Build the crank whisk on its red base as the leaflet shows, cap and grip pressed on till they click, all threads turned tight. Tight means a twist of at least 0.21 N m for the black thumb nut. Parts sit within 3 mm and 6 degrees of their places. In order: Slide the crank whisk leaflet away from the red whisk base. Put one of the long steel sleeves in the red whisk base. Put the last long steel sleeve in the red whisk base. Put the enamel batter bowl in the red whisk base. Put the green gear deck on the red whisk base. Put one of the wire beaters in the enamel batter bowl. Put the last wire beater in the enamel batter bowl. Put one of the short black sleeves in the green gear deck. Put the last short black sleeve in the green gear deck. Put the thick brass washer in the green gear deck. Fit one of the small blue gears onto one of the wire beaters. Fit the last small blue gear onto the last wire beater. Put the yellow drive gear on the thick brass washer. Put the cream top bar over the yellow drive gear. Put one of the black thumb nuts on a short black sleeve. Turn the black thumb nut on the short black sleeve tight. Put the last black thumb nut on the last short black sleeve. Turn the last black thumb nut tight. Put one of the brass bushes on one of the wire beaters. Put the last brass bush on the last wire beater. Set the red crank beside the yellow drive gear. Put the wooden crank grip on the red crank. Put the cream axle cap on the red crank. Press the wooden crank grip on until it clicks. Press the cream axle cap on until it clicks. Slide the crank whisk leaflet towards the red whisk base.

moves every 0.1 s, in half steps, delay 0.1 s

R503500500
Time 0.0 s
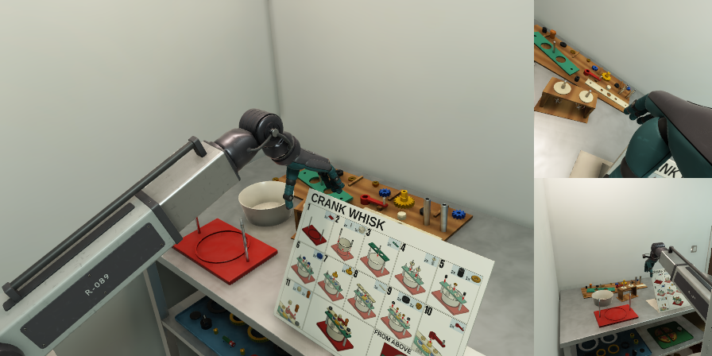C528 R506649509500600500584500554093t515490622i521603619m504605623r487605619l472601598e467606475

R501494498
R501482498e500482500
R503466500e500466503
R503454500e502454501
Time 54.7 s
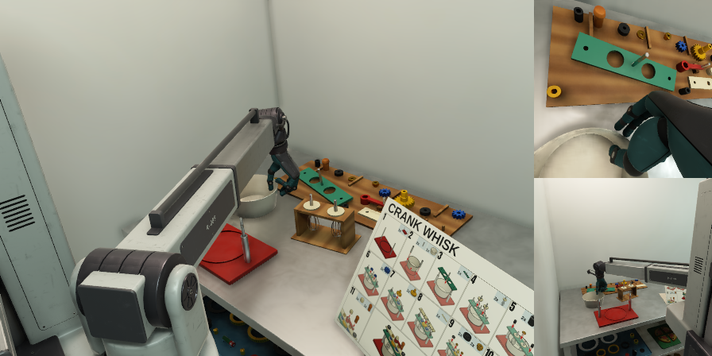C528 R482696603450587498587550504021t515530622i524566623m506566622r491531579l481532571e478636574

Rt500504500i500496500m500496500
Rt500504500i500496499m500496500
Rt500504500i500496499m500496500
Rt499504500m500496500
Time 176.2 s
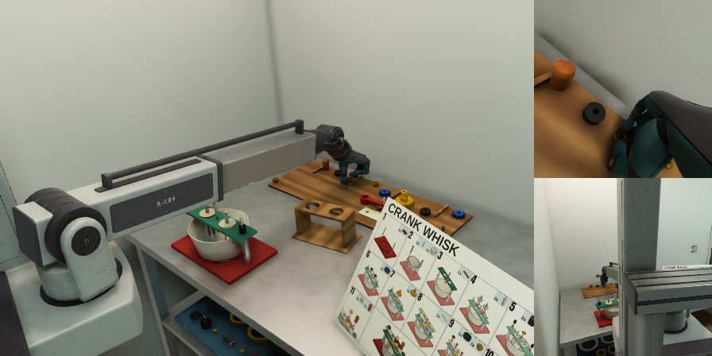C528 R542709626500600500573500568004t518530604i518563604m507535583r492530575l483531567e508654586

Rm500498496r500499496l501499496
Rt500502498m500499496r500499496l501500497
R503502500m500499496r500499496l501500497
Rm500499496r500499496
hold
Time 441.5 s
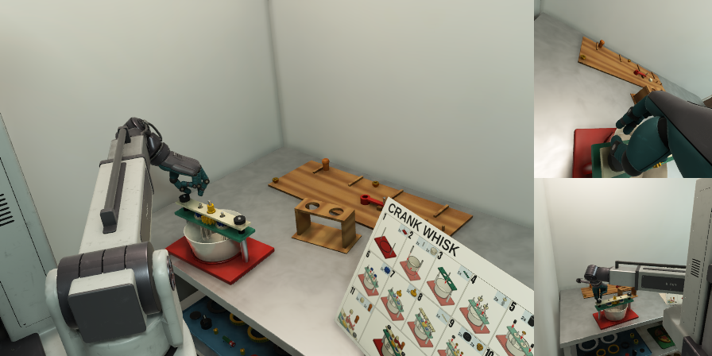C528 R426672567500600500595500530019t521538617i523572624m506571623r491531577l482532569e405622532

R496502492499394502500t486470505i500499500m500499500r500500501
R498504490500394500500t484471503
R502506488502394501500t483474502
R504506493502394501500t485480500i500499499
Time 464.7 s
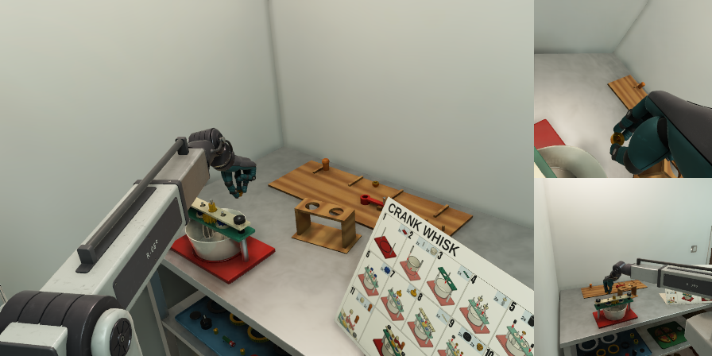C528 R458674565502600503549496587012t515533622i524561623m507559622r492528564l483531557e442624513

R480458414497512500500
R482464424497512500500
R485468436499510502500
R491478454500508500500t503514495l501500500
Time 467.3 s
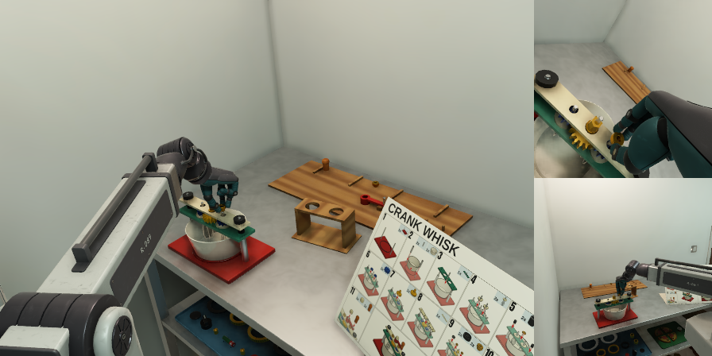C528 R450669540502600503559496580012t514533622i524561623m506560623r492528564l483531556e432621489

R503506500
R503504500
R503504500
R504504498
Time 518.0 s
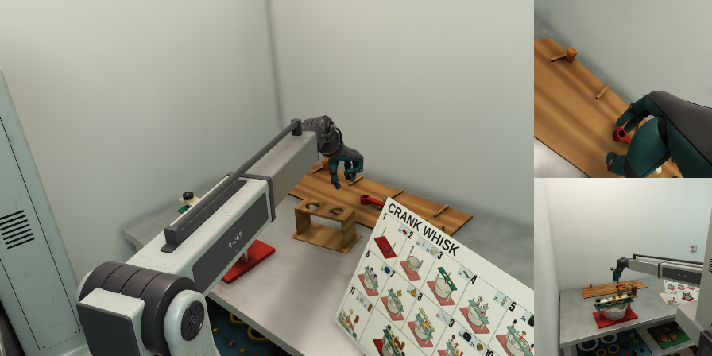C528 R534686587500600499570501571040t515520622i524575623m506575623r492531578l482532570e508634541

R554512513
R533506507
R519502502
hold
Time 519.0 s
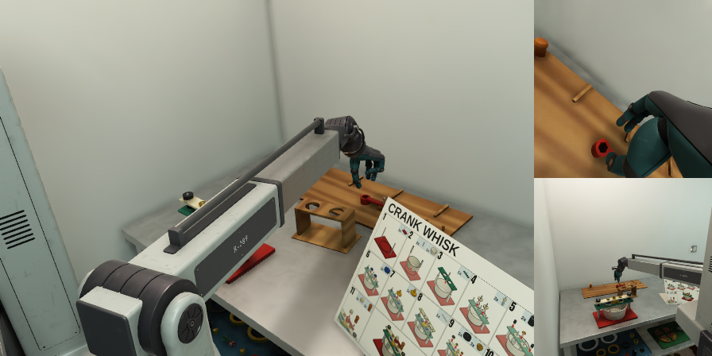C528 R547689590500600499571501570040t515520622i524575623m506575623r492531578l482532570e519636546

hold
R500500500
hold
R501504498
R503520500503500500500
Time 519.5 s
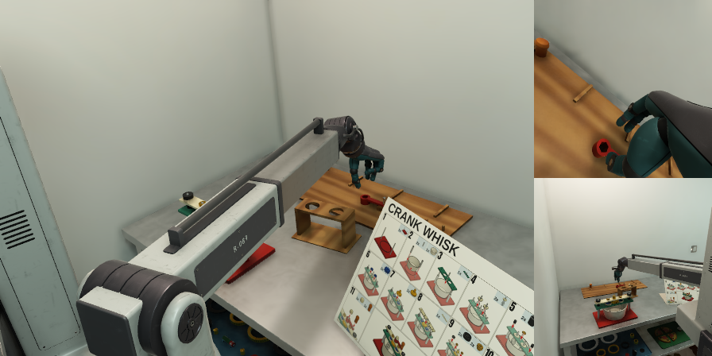C528 R546689590500600499571501570040t515520622i524575623m506575623r492531578l482532570e518636546

R503540500
R503556500
R503560500500498500500
R501548498
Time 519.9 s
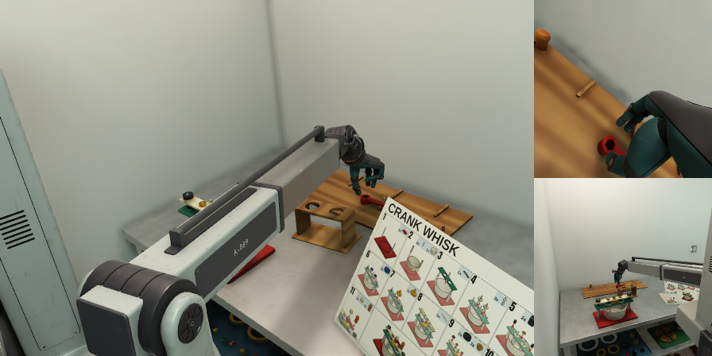C528 R547696591500600500571500570040t515520622i524575623m506575623r492531578l482532570e518643546

R501528498
R501512498
hold
hold
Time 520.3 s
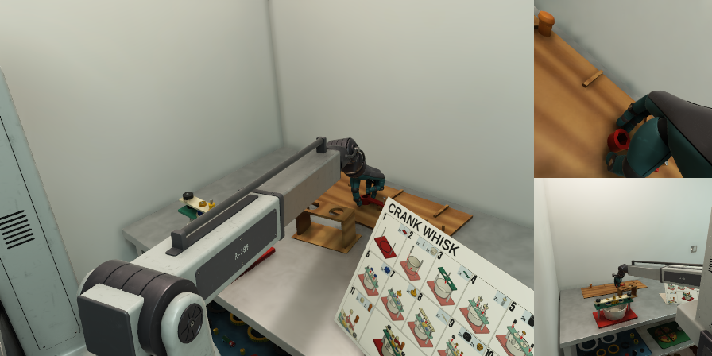C528 R547704591500600500571500571040t515520622i524575623m506575623r492531578l482532570e519649546

hold
Rt500505500i500496500m500497500
Rt500507500i500495500m500496500
Ri500495500m500496500
Rt500505500i500495500m500496500
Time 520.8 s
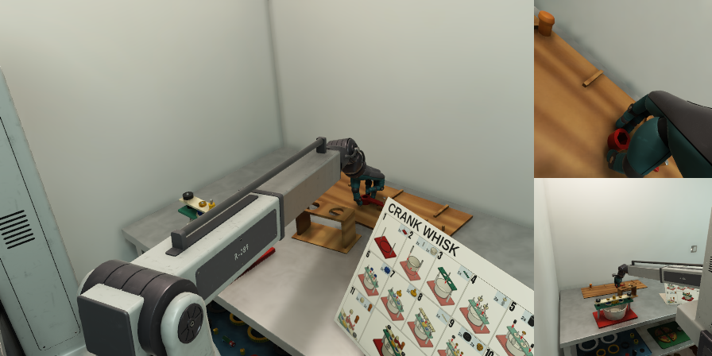C528 R547704590500600500571500571032t515525622i524571623m506572623r492531578l482532570e519649546

Rt500505500i500495500m500496500
Rt500505500i500495500m500496500
Rt500505500i500495500m500496500
Rt500500499i500499500m500495500
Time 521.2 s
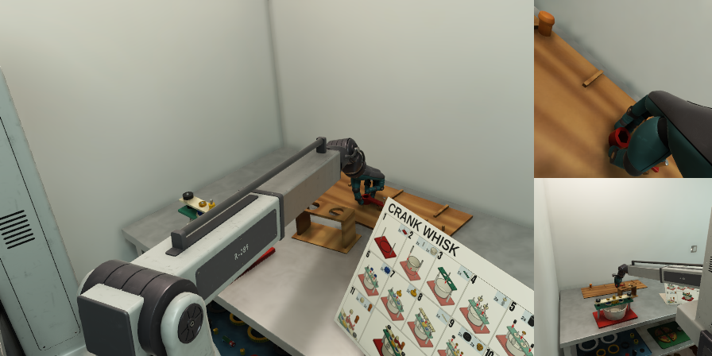C528 R547704591500600500571500571023t515529623i524567623m506568623r492531578l482532570e519649546

Rt500507497i499496499m500498499r500500499l500500499
Rt501514495i498493498m500495498r500499496l501500497
Rt502521493i498491498m500493497l501499496
Rt502519494r500499496l502499496
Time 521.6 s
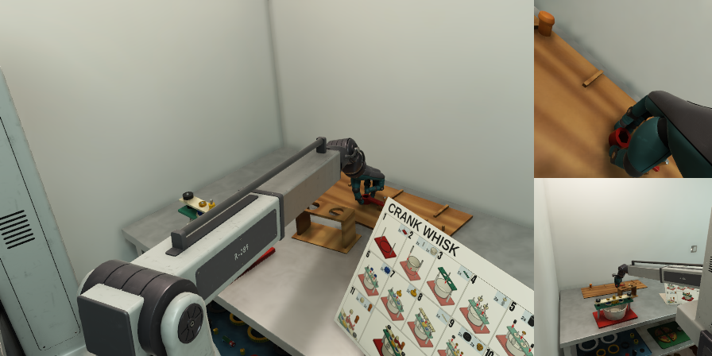C528 R547704591500600500571500571021t515530622i524565623m506567623r492531577l482532569e519649546

Ri499490498m500492497r500499496l501499496
Rt502517494r500499496l501499496
Rr500499496l501499496
Rr500499496l501500496
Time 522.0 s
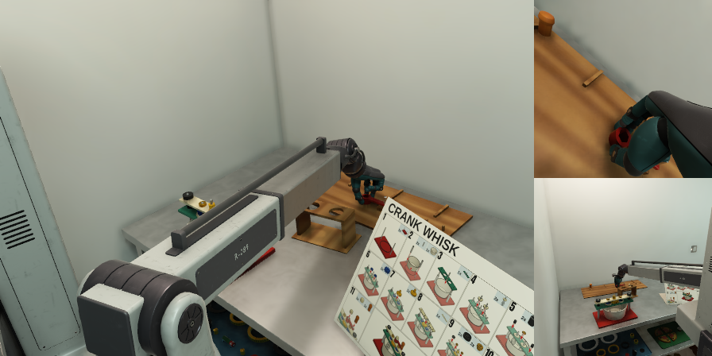C528 R547704590500600500571500571020t515531622i524565623m507567623r492530572l483530563e519649546

Rr500499496l501500497
R497490497
R491474495m499491497r500499496l500500498
R475458487
R448450475
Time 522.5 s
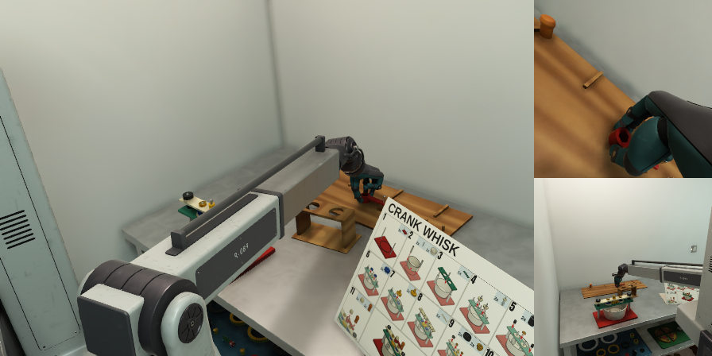C528 R546701590500600501571500571020t515531622i524565623m506567623r492528568l484530559e518647545

R427446469t503517494r500500497l500501499
R419442467
R418442464
R418444464
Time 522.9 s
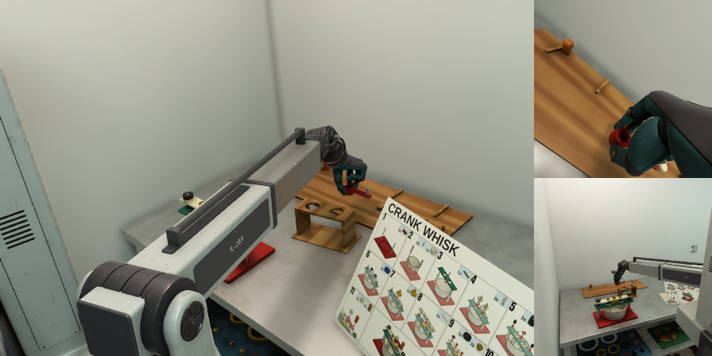C528 R532690584500600501571499571020t515531622i524565623m506567623r492528566l483531557e505637538

R416448464t502517494m500492497r499501498
R414448466
R414450463499498502500
R414452463
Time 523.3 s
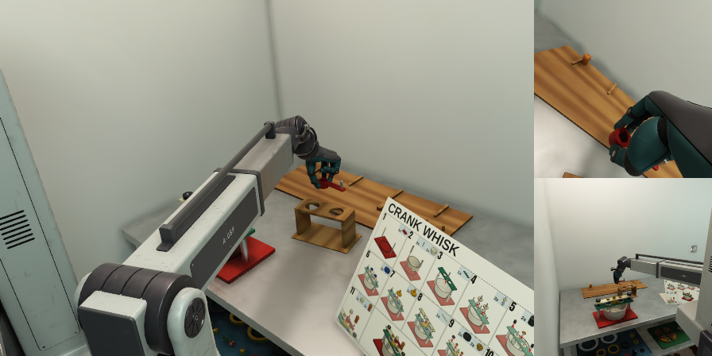C528 R513678577500600501571499571020t515531622i524565623m506567623r492529565l483531557e488628530

R411456463
R410458462
R410460462
R410462462
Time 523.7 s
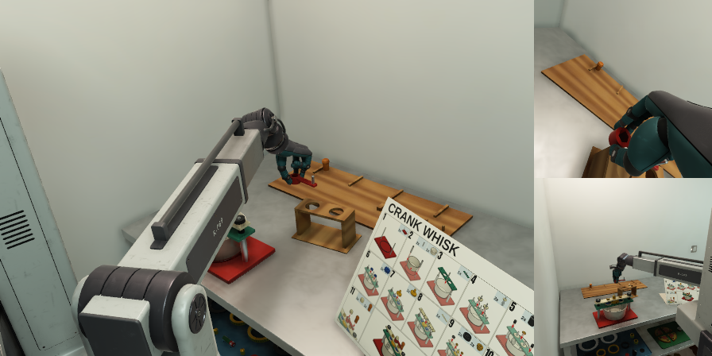C528 R494669569500600501570499571020t515531622i524565623m506567623r492529565l483531557e472619521

R410466462500498500500
R407470462
R405472461
R405474461
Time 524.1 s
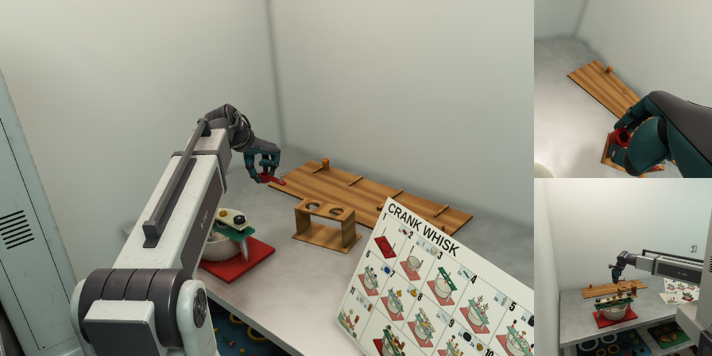C528 R474661560501600501570498572020t515531622i524565623m506567623r492529565l483531557e455614512

R405476461
R405480461
R417492465
R441508475
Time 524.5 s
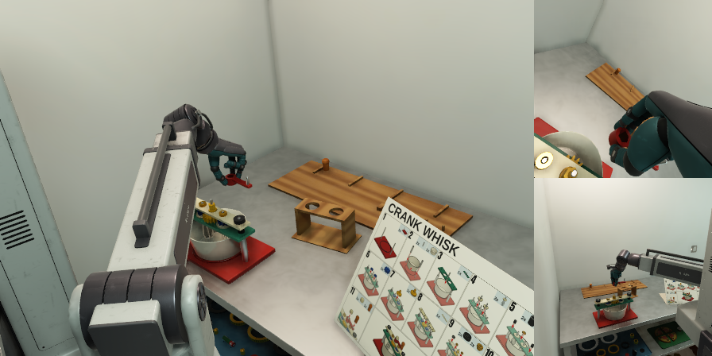C528 R453656552501600501570498572020t515531622i524565623m506567623r492529565l483531557e438610503

R467522486
R487526494499498502500t501514496i498491498m500493498r500500498
R498520499t501511497i498493498m500495498
hold
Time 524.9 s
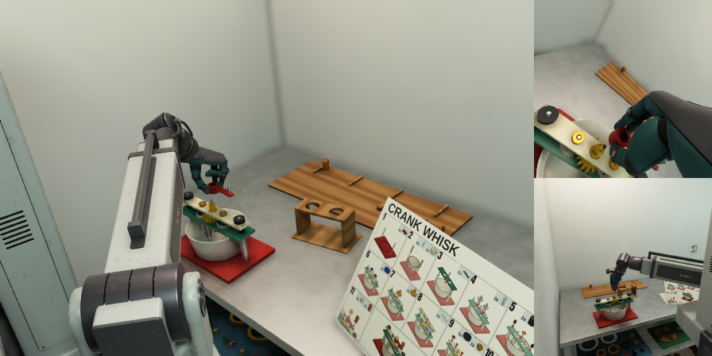C528 R444660548501600501569499572020t515531622i524565623m506567623r492529565l483531557e430613500

hold
Rt502512496
hold
hold
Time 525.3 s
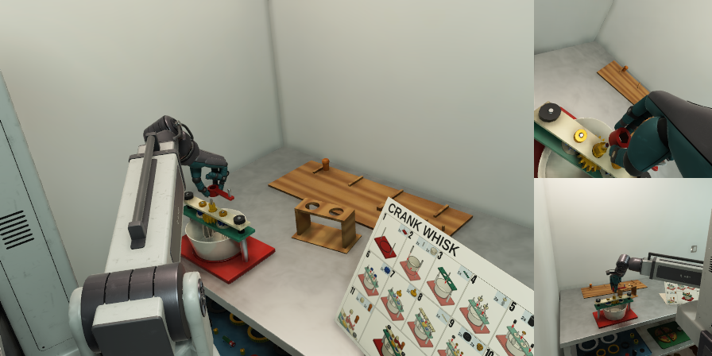C528 R444661548501600501569499572021t515530622i523565623m506567622r492529564l483531557e431613500

hold
R504500501
hold
hold
hold
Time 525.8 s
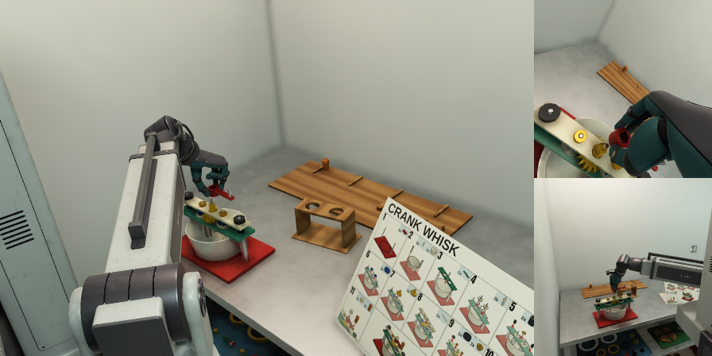C528 R444661548500600501569499572021t515530622i523565623m506567622r492529564l483531557e431614500

R503500500
R501504498499498502500
R498508499497496500500
R497510497
R497510497498498499500
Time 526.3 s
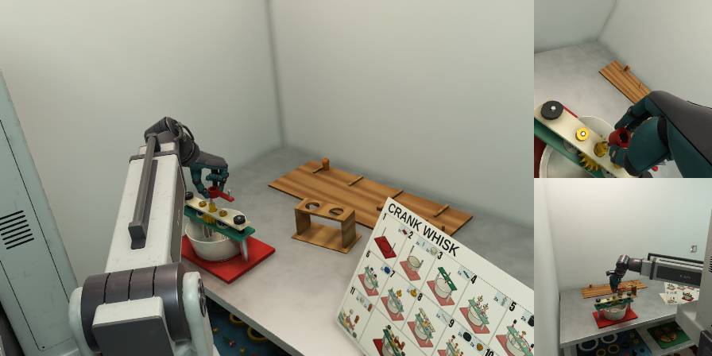C528 R443663548500600499568500573021t515530622i523565623m506567622r492529564l483531557e431614500

R497508497498496499500
R497508500497496500500
R498510499497496500500
R498510499
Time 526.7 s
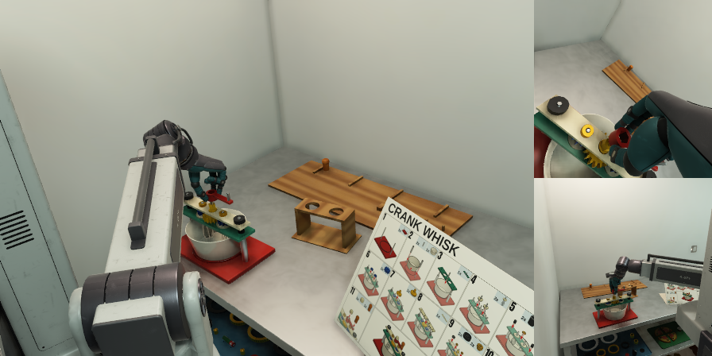C528 R442665548501600498566501575021t515530622i523565623m506567622r492529564l483531557e430616500

R497510497498496499500
R498508499
R501508498
R503508500
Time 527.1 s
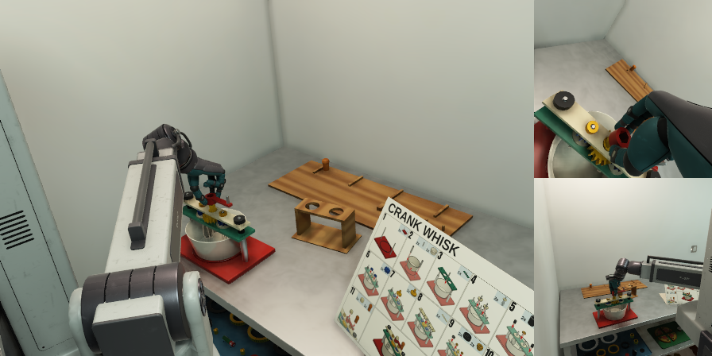C528 R441667547502600497564501576021t515530622i523565623m506567622r492529564l483531557e429618500

R503508500t500512496
R503508500
R503506500
R503506500
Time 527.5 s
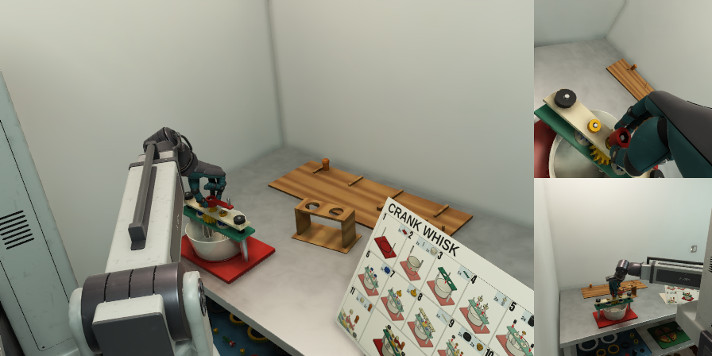C528 R441669547502600497564501576021t514530622i523565623m506567622r492529564l483531557e429619500

R504506498500502500500
R504506498500504500500
R503508500
R503508500499502502500t503511497m500494498
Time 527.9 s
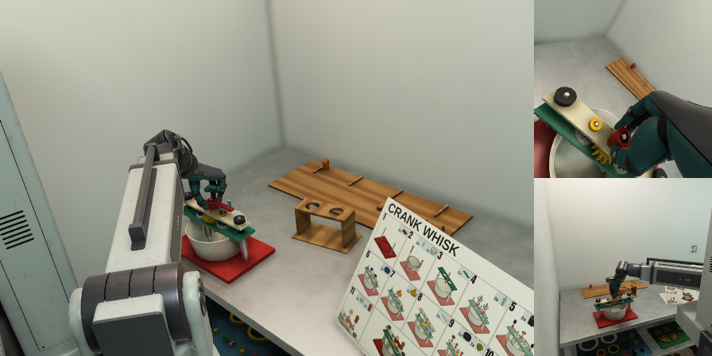C528 R441670547502600497566501575021t514530622i523565623m506567622r492529564l483531557e429620500

R503506500
R503506500
R503506500
hold
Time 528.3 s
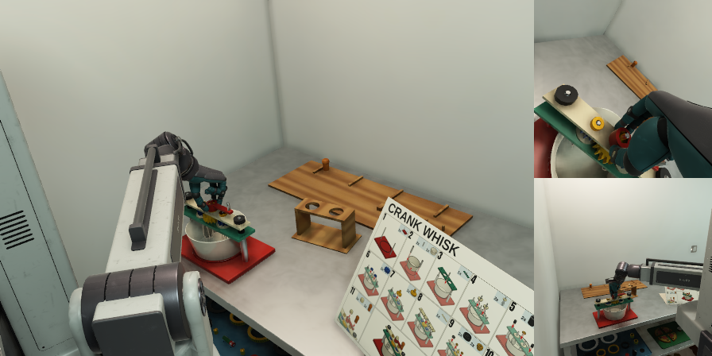C528 R441672547501600497566502575021t515530622i523565623m506567622r492529564l483531557e429622501

R503498500t502514496i499493499m500494498
Rt502515495i499492499
hold
Ri499492498
hold
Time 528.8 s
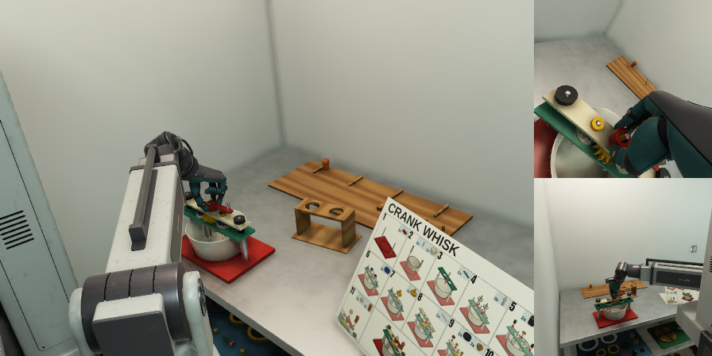C528 R441672547501600497566502575020t515530622i524565623m506567622r492529564l483531557e429621501

hold
Rt501510497i499494499m500495499r500500499
Rt500503499i500498500m500499500
Rt500499500i500501500m500501500r499500500l499500500
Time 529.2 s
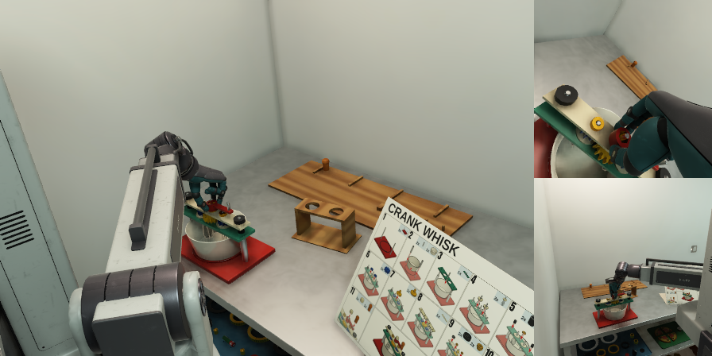C528 R441672547501600497566502575021t515530622i524565623m506567622r492529564l483531557e429621501

Rr499500500l500500499
Rt500499500i500501500m500501500r500500499l501500500
Ri500501500m500501500r501500500l501500500
Rt500497500i500504500m500504500
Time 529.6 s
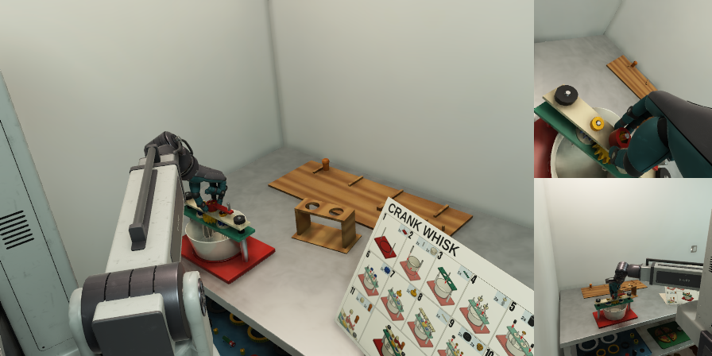C528 R441672547501600496566502575024t515528622i524567623m506568623r492528564l482531556e429621501

Rt500492500i500507500m500508500r500500503l500500505
Rr499501506
Rm500504500l500500507
Rt501498500m501500500r499503506l500501509
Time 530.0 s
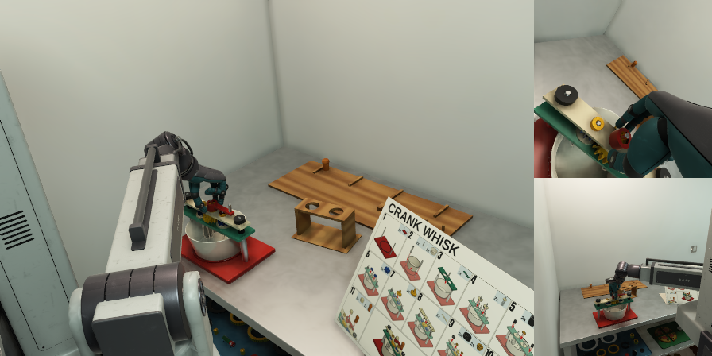C528 R441672547501600496566502575036t514522622i524573623m506575623r492529567l483531559e429621501

Rm500498500r500502505
R503498500m500498500r500502504
R504488498m500499500r500500502
R504474498r500500502l500501502
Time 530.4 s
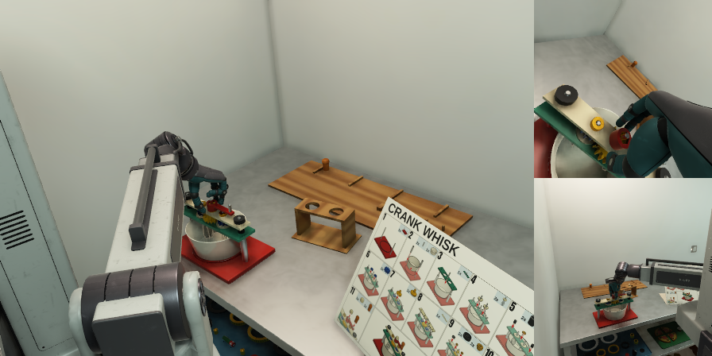C528 R441672547501600496566502575039t515520622i524574623m506574623r492531575l482532567e429621501

R503458500l500501502
R503450500r500500502l500501502
R501456498
R503468500
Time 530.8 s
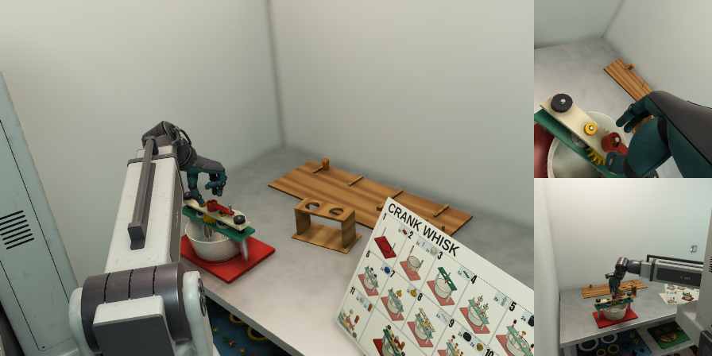C528 R441664547501600497566502575039t515520622i524574623m506574623r492531577l482532569e429615501

R503482500l500500501
hold
hold
R507500501l500500501
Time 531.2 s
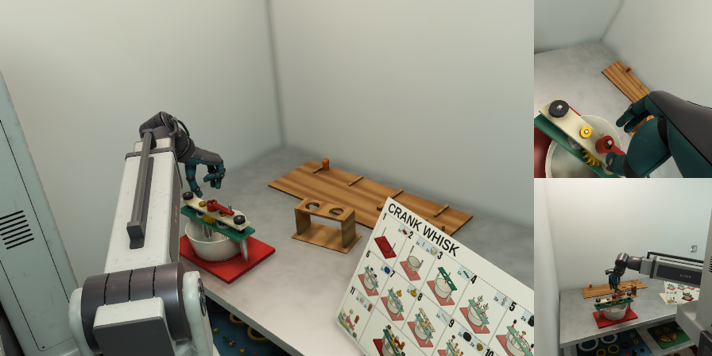C528 R441660547501600496566502575039t515520622i524574623m506574623r492531579l482533570e429612501

R523500503
R545500506
R572500510
R592500514
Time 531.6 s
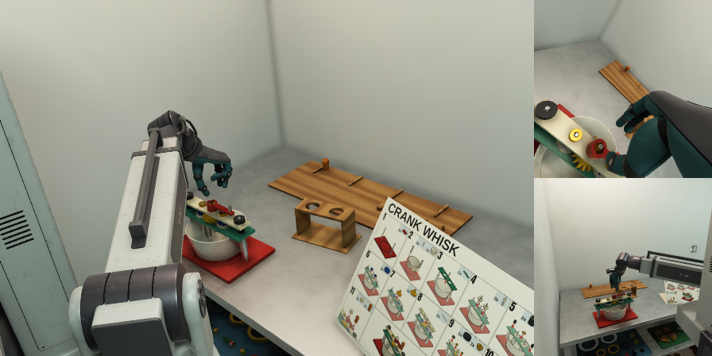C528 R448660548501600496566502575039t515520622i524574623m506574623r492531579l482532570e432612501

R604500515
R608498516
R610498518
R608500516
